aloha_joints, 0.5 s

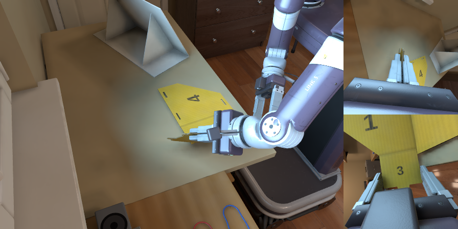R joints -35 28 79 86 -16 -74 64, 335 76 50, 53 70 -48, 3 -58 -81, 86. L joints 14 45 26 72 -101 -49 -90, 613 155 165, 45 -65 -61, -38 -76 53, 6. Torso joints 705. Base. Camera 836 564 729, -25 -64 -73, -93 36 0
[0.239, 0.784, 0.461, 1.250, -1.759, -0.850, -1.567, 0.07, -0.615, 0.481, 1.380, 1.504, -0.276, -1.285, 1.117, 0.92, 0.705, 0.000, 0.000, 0.000]

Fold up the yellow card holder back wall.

[0.276, 0.943, 0.440, 0.999, -1.968, -1.292, -2.171, 0.00, -0.613, 0.483, 1.384, 1.503, -0.279, -1.295, 1.122, 0.85, 0.705, 0.000, 0.000, 0.000]
